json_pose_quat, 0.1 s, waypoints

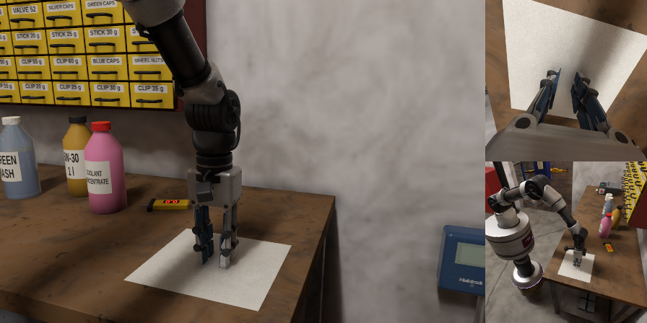R 588 -83 23, 0 0 -100, 0 100 0, 30. Camera 35 -339 345, 91 34 -24, 35 -94 0
{"arm": {"position": [0.588, -0.083, 0.023], "rotation": [0.000, 0.001, -1.000, 0.001], "gripper": 0.030}}

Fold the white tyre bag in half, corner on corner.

{"arm": {"position": [0.588, -0.083, 0.019]}}
